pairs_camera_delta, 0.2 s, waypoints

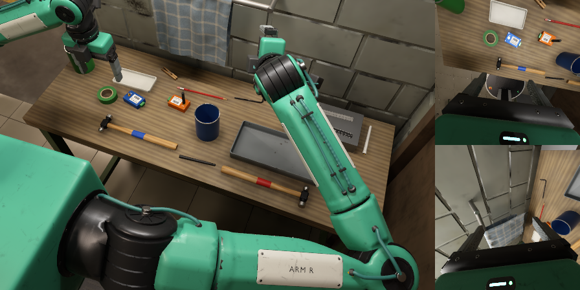R 102 -208 834, -5 -44 90, -7 90 43, 110. L -305 -190 940, 2 55 84, 95 25 -19, 92. Base. Camera 911, 1 -53 -85

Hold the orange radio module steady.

R: position x=-15 y=+3 z=+10 rotation rx=-4.3 ry=+0.2 rz=-0.1 grip=-6 | L: position x=+25 y=+0 z=+24 rotation rx=-3.1 ry=+4.9 rz=-3.1 grip=-8 | base forward=+0 left=+0 turn_left=+0.0
